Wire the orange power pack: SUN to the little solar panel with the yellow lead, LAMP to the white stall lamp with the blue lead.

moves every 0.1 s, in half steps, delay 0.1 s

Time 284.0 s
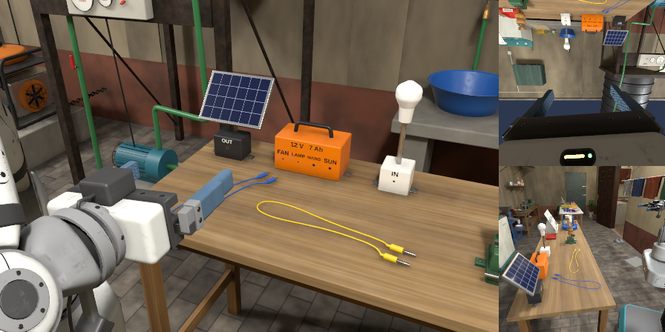C528 R480560361541507591409512540110e423493367

hold
B504500496
B514500486
B527499471
B538499456
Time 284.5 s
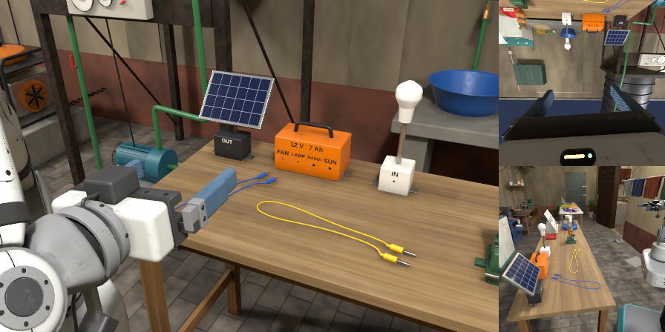C528 R482560361542506591410512541110e424493368

R504502501 B544499447
B544499441
B538499442
B526500452
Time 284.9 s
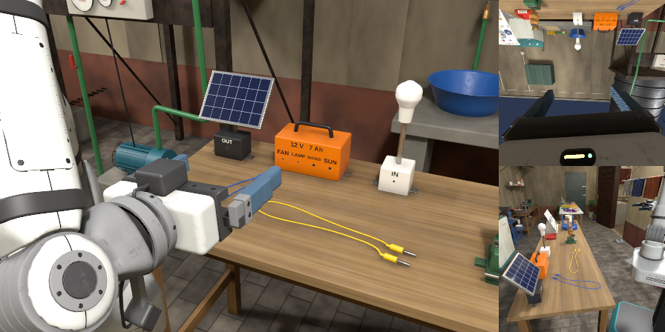C528 R495560363550507586414511549110e437493375

hold
hold
hold
R502500502
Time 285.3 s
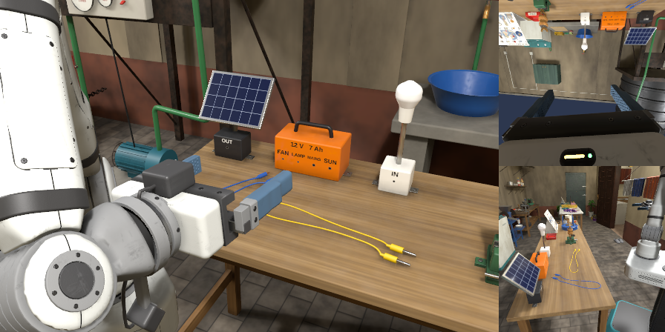C528 R496560361555506583417512554110e441493377

R503500504
hold
hold
R514510518494496499460 B500500500
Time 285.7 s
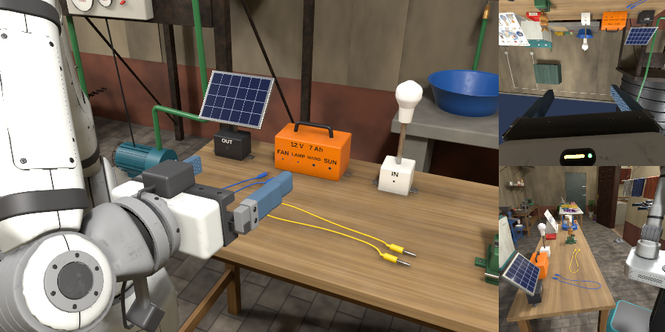C528 R497560361555507583417511555110e441493377

R529520538486494498460
R545530558476488497460
R550536567470486496460
R555542572466484496460
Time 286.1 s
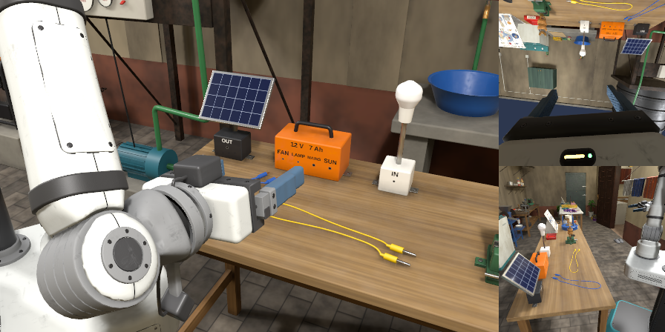C528 R503565369551515585414519548091e442492380

R557544574464484495460
R559542574462484495460
R559542574462484495461
R559544574462484495500
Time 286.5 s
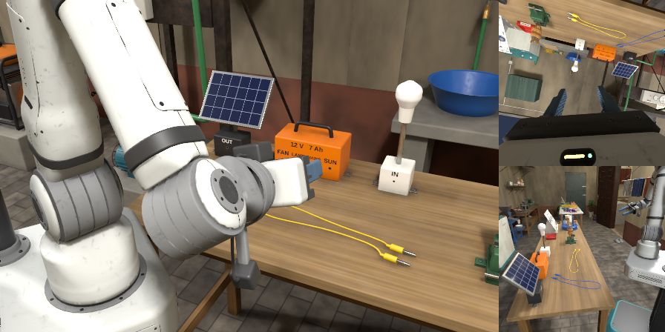C528 R514573384541535584410531531055e444491387

R559544572464484495500
R559542572465484493500
R559542572465484493500
R561542572462484495500
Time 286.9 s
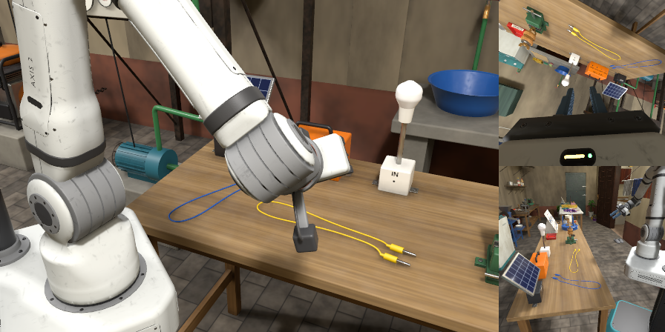C528 R526582399533553578409540512030e445491391

R562540570462484495500
R562540570462484495500
R562540570465484493500
R562542570465484493500
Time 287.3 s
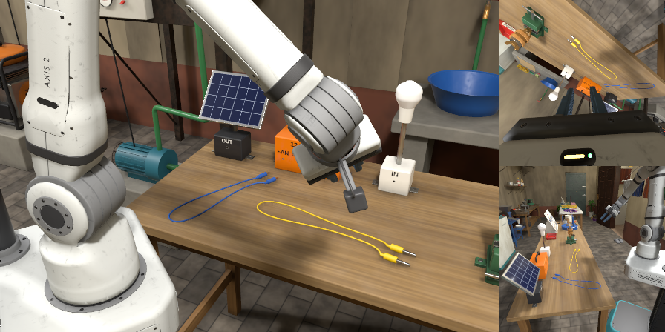C528 R538591414526571565410543490030e450492394

R562540568465484493500
R562540568464484495500
R564540569464484495500
R563540571464484495500
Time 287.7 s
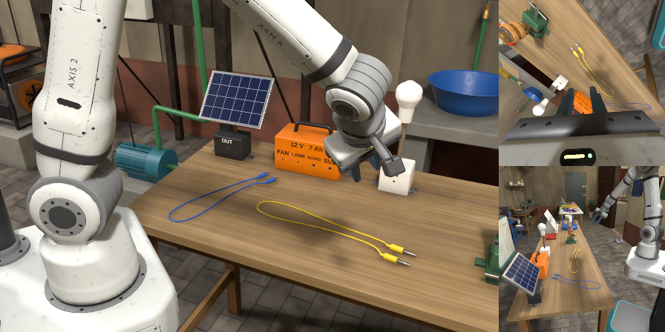C528 R550599428522584549414541469030e460494399

R563540571465484493500
R562542568465484493500
R560546564465482493500
R559554562465482493500
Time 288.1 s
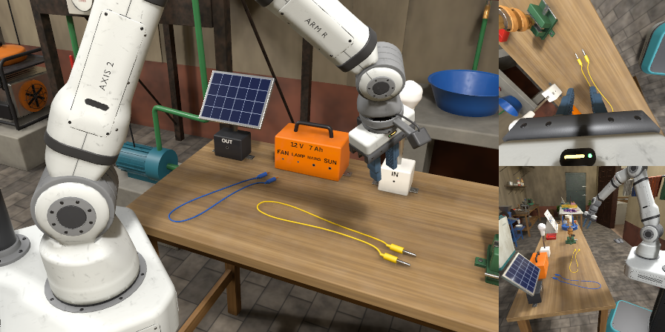C528 R563608441521593529420534450030e473499407

R555562558464484495500
R548570553464484495500
R543578544465484493500
R534588533465482493500
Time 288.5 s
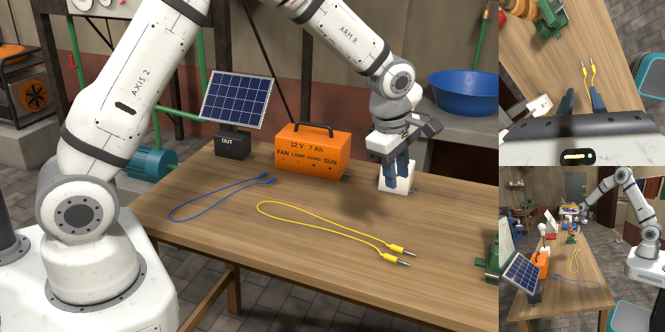C528 R573621453521597508428521434030e487508419

R525594521465482493500
R517594510466484496500
R508588503470486496500
R504572499478490495500
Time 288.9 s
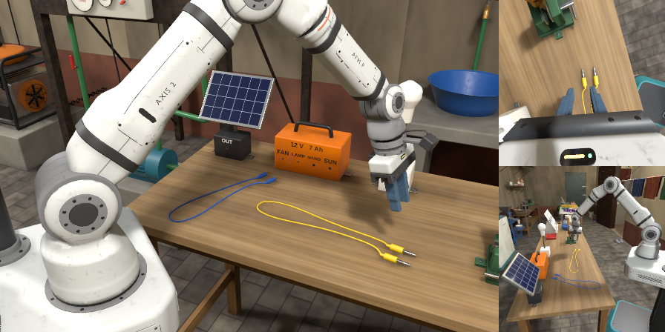C528 R578639457525596487437506422030e498521431

R501556496486494496500
R500530498
R498510498498498500500
hold
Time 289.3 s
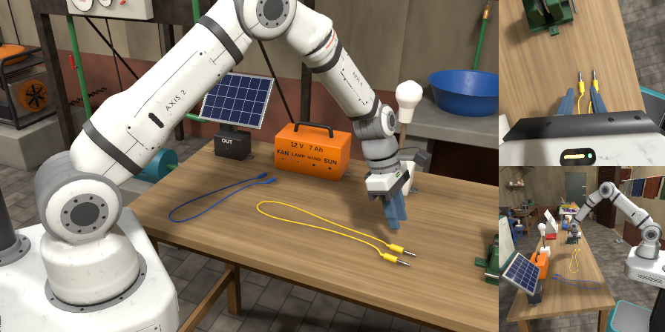C528 R578649456527594480440500420030e503528437

hold
R500500500
hold
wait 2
R502516500
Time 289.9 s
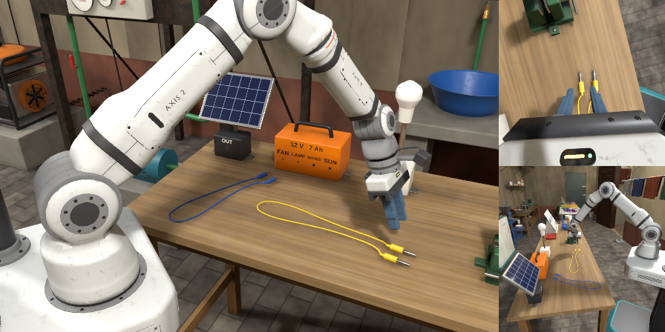C528 R578649456528594480441500419030e503528437

R504534501
R506554501498500500500
R506558501498498500500
R504556501
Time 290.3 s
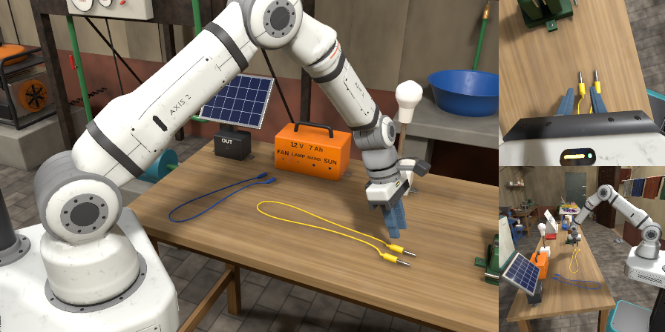C528 R579657456528594479441500419030e505532438

R502550500
R500540500
R500528500
R500514500
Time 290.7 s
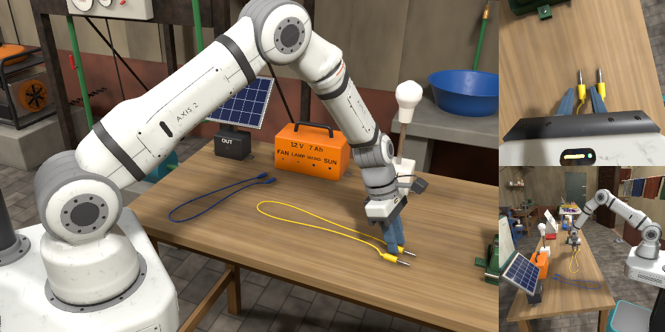C528 R579666456528594479442499419030e509539440

hold
hold
R500498500500500500470
hold
hold
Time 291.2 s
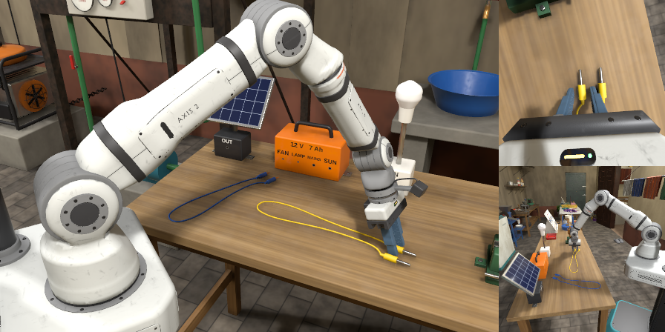C528 R579667456528594480442500419030e510540441

hold
hold
hold
hold
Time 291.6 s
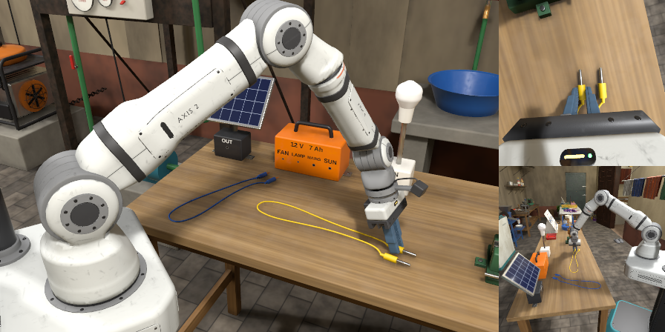C528 R579667456528594480442500419013e510540441

hold
R500478500500494500500
R498458502500486500500
R495442507500476500500
R488444515500468500500
R482450528500462500500
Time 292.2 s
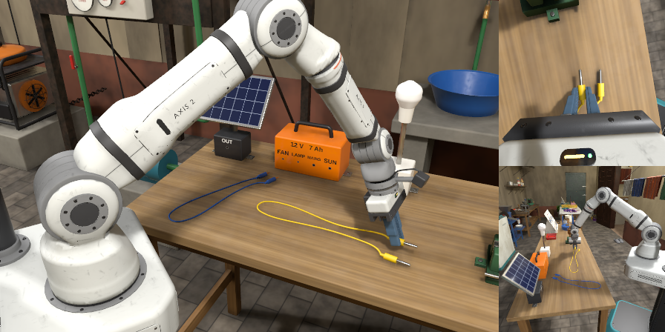C528 R579661457530594482449500414013e507535439

R473460539500460500500
R468474546500460500500
R465484552500460500500
R461494551500460500500
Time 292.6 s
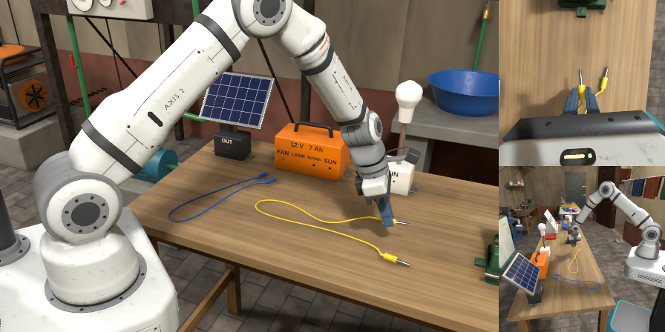C528 R574652464533594491474500403013e500527439

R461498553500460500500
R461502553500460502500
R461504553500460502500
R461504553500460500500
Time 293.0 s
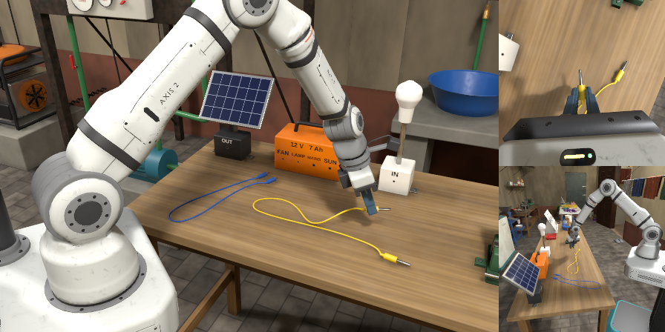C528 R568652473535594499498499400013e496525442

R459502553502460500500
R459502553502458500500
R459502553500458500500
R459502553500460500500
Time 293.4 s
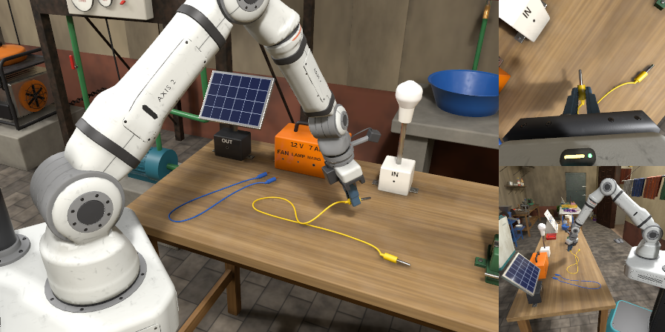C528 R560652484533594509526500403013e493524445

R459502553500460500500
R459502553500460500500
R461504553500460500500
R463506556500460500500
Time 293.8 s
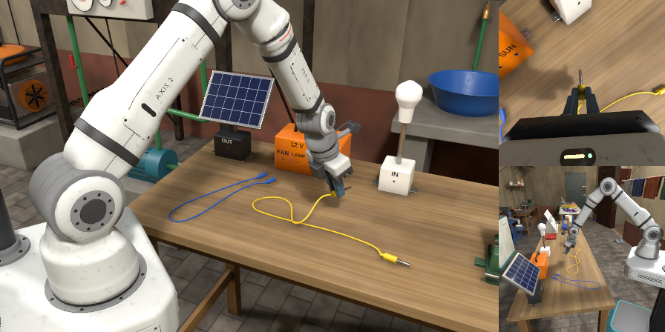C528 R552653495530594518552500415013e490524448

R468506558500458500500
R474508561500458500500
R482512562500460502500
R490516561500462502500
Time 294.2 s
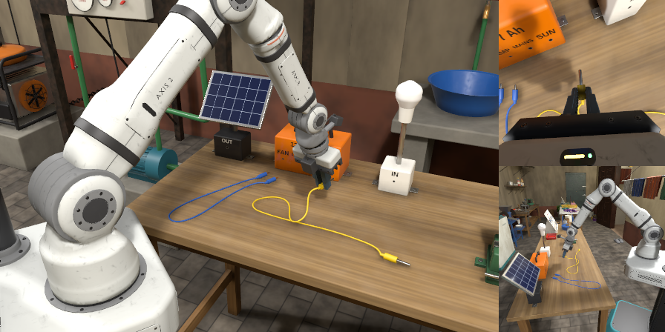C528 R544654508523594526576499435013e488526453

R501516559502466500500
R509518552502476500500
R515516542500488500500
R511510526
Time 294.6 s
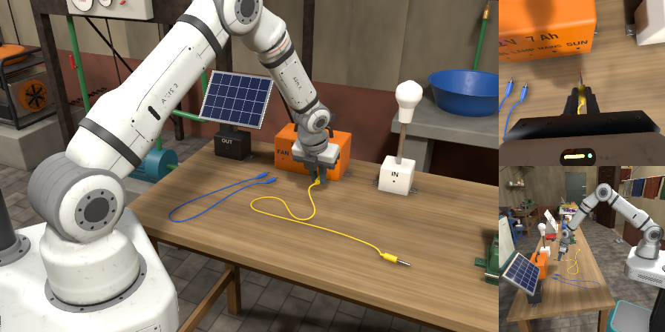C528 R544658519515594530589500454013e490532458

hold
R500500500
hold
hold
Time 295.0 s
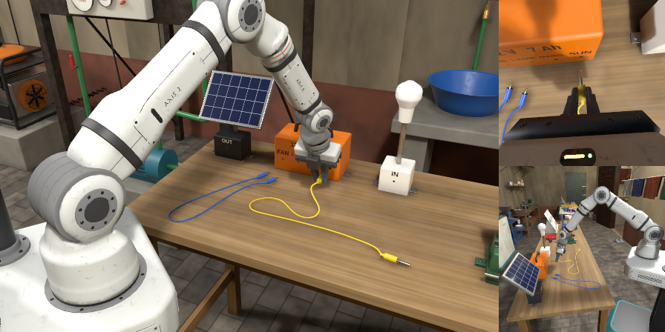C528 R545659522515594530589500455013e491535460

hold
hold
R505498505
R511498511
R514500516502498500500
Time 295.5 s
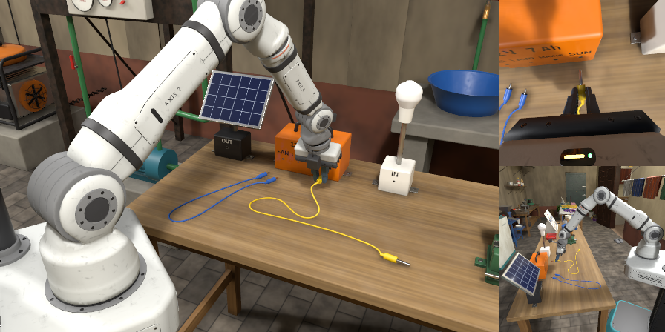C528 R545659523515594530589500455013e491535460

R512500516
R512498516
R508498515500500498500
R506500515
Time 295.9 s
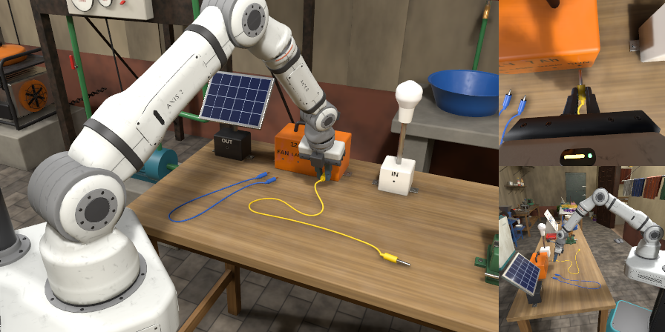C528 R548659526515594531590500456013e493538461

R505500511
hold
hold
hold
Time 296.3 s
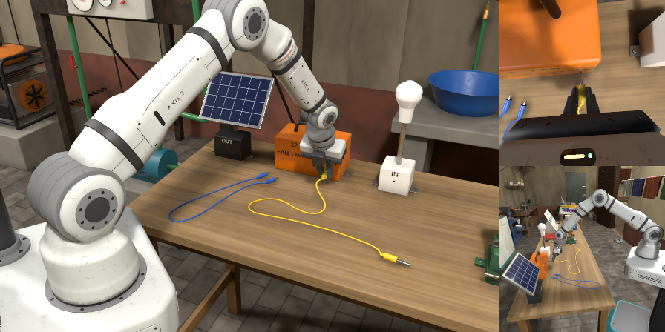C528 R549659528515594531590500456013e493539462

R503498508
R508498515
R511498522
R511498522
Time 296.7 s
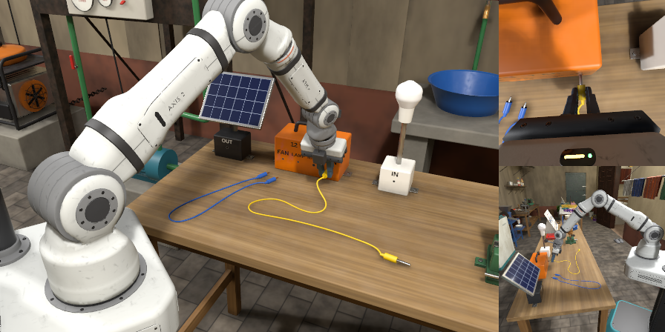C528 R550659530515594531590500456013e493540462

R511500524
R511498524
R513500526
R513500526
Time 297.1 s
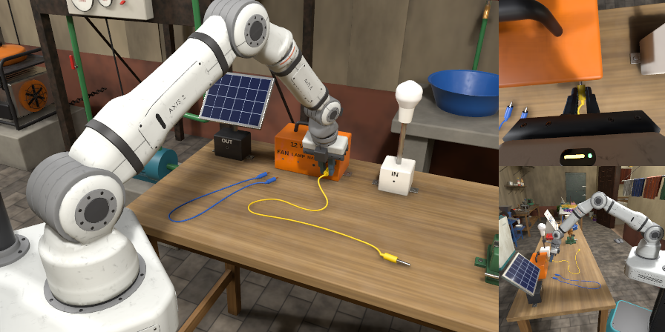C528 R551659533515594530590500456013e493543464

hold
hold
R503500508
R501500504
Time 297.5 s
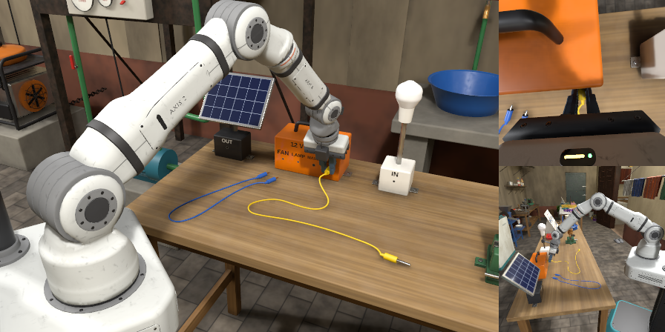C528 R552659534515594530590500456013e494544465

R500500500
R498500498
R499498496
hold
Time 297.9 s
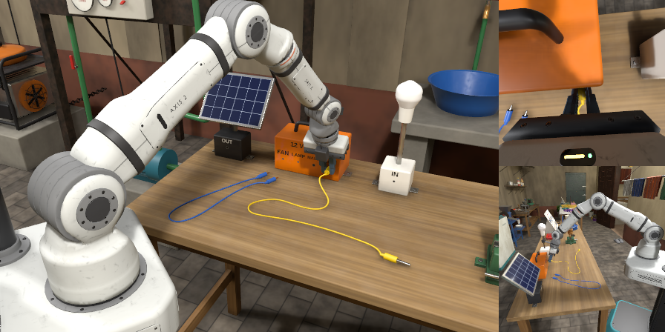C528 R552659534515594531590500456013e494543464

hold
R500498500
hold
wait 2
R500498500500500500517
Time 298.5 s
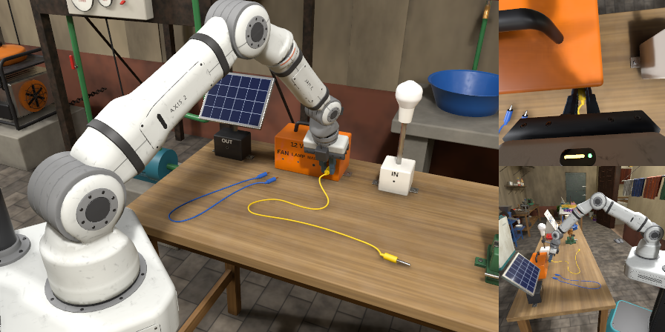C528 R552659534515594531590500456013e494543464

hold
hold
hold
hold
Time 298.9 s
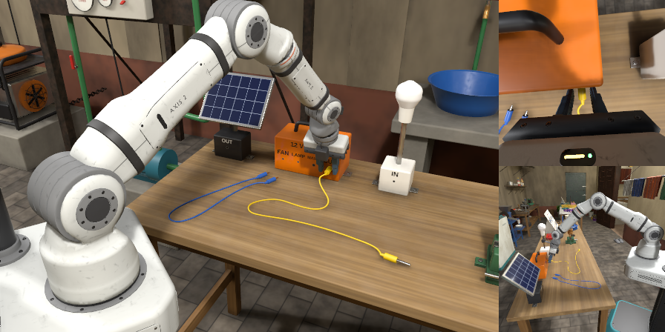C528 R552659534515594531590500456030e494543464

R498500498
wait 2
R500500500
R500498500
R494484487
R488466470500502500500
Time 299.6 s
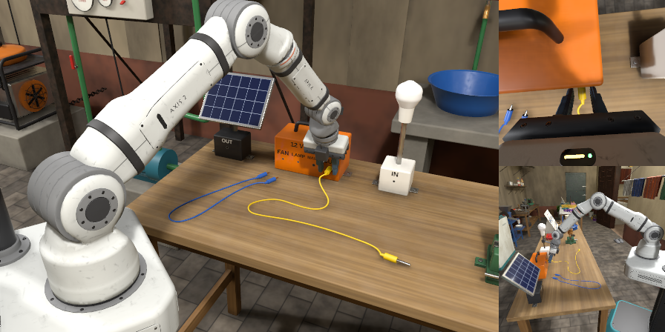C528 R552659534515594531590500456030e494543464

R490454452500514500500
R496456441500528500500
R506468434500536500500
R511478433500540500500
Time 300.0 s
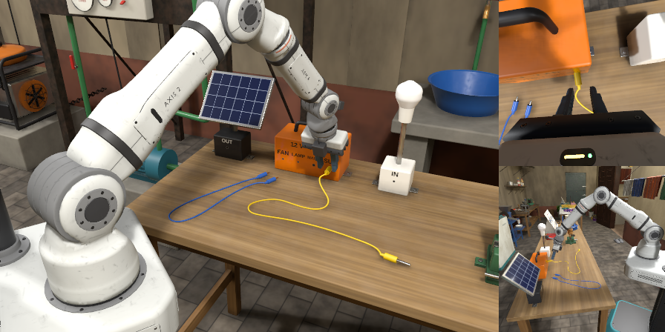C528 R550653527517594530587500451030e491534459

R517488432500542502500
R521494432500542502500
R525498433500540500500
R523500432500540500500
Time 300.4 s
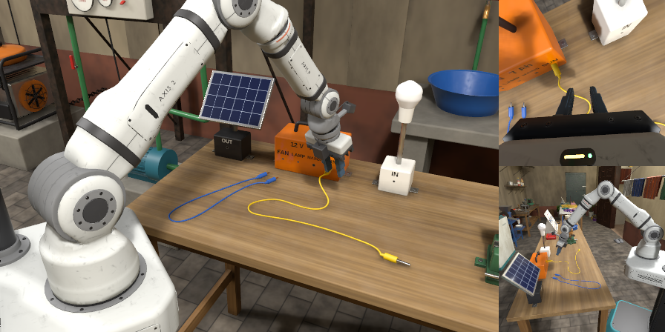C528 R553648512525594524568500426030e490527453

R523498432500542500500
R523498432498542500500
R523500430498542500500
R523500432500542500500
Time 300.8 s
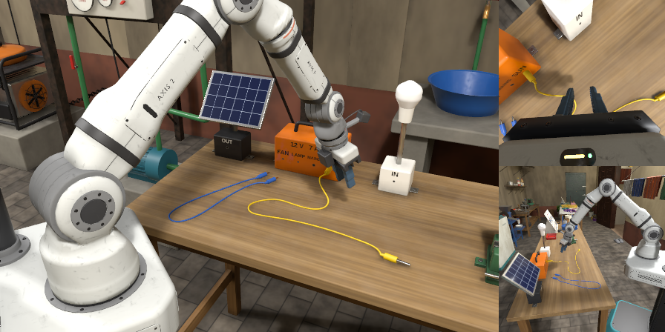C528 R558648500530594517547501412030e491525449

R523500430500542500500
R523500432500542500500
R523500432500542500500
R523500430500542502500
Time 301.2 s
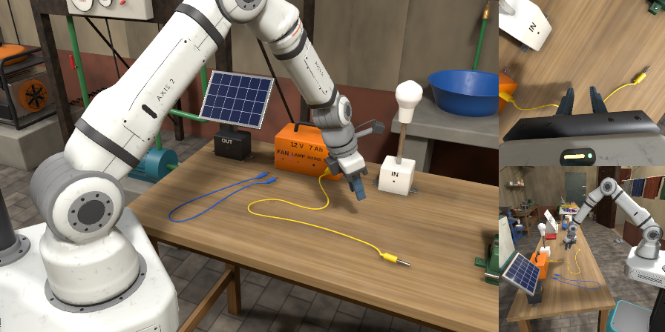C528 R563648485534594506517500401030e493523444

R521500430500540500500
R521500432500540500500
R521500432500540500500
R523500432500542500500
